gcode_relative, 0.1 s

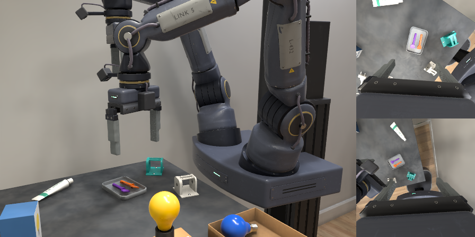R 445 20 1069, 0 0 -100, 0 -100 0, 110. L 450 184 928, 0 -1 -100, -86 -51 1, 110. Camera 609 838 1126, -36 -91 -21, -93 37 0

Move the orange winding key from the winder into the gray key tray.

M2
